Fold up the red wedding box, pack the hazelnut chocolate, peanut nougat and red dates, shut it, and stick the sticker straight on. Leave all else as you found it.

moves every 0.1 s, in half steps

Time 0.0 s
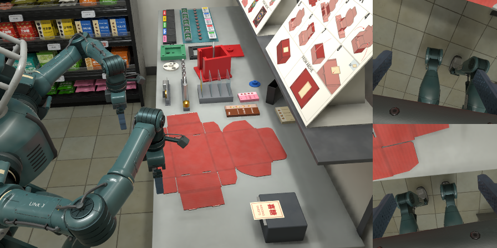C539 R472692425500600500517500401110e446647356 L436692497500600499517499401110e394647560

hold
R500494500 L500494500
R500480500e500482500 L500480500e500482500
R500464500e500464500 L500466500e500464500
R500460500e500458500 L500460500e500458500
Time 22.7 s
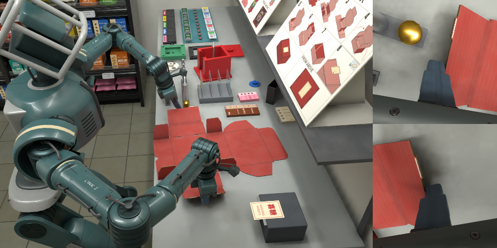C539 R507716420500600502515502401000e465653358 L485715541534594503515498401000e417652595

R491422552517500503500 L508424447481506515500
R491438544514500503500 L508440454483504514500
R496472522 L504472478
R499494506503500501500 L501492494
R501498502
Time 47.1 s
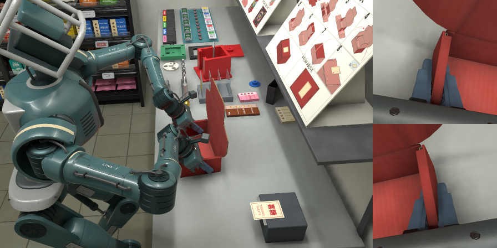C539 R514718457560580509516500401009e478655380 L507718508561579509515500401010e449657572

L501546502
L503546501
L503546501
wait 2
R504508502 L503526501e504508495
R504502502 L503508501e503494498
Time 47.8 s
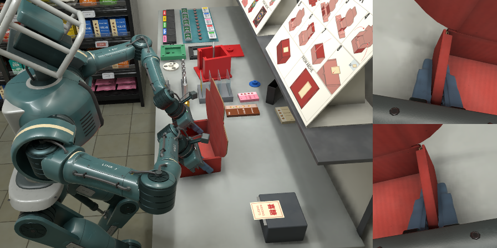C539 R514718457560580509516500401009e478655380 L506719508560580509515500401010e449657572

R503496501 L503498501
R503488501501502497517 L504492499502500496517
R503488501 L504490499
hold
hold
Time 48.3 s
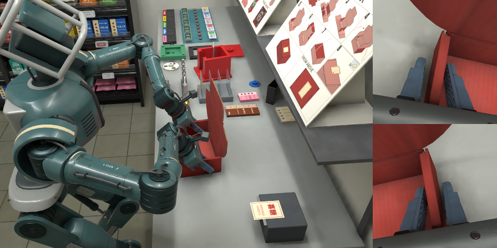C539 R514717457561579509515500401026e478654380 L507717508561579510515500401027e449656572

R497494499501500502500 L497494499498500501500
R483458497498500511500 L482458498496500512500
R468420492495500525500 L465420497496498527500
R459408482490500547500e492460488 L453408502492498549500e491464508
R455412475488500568500e498484497 L448412505488500568500e497478502
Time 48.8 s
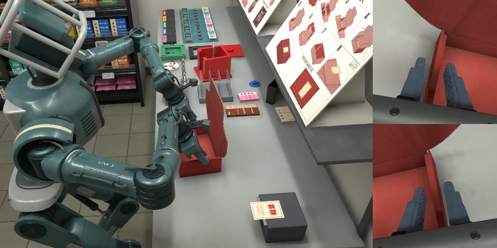C539 R508702455544590506515499401026e477647378 L500703508543590508517500401027e448649574

R465438483492498556500e502492506 L462436504489502553500
R484474494e501498502 L483472499494502523500
L494496499
hold
L500500500
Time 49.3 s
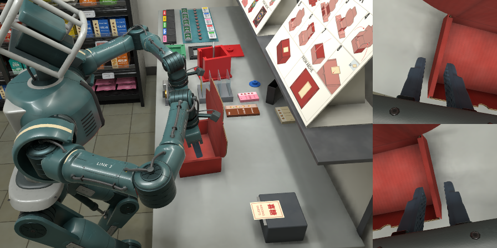C539 R504694453521598503516500401026e477646378 L495695509521598503516500401027e448646574

hold
hold
L497498499
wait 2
L500500500
hold
L502500506500502500500
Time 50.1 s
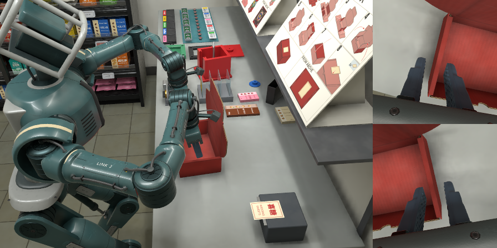C539 R504694453521598503516500401026e477646378 L495694509521598503515500401027e448646574

L507494539502510499500
L515488577504518495500
L523484600503526493500
L529484608504530492540
R500500500 L539486609504530492540
